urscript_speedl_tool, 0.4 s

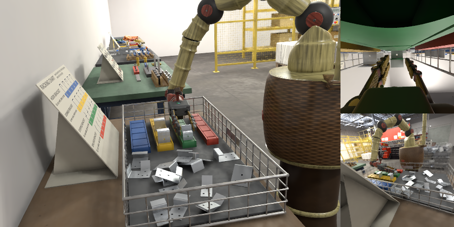R 37 419 1081, 15 25 -95, 99 0 16, 50. Base. Camera 500, -2 31 95, 100 6 0

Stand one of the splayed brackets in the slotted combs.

speedl(in_tool([-0.110, -0.045, 0.009, -0.02, 0.16, 0.04]), a=5)
rq_move(163)
set_base([0.000, 0.000, 0.000])
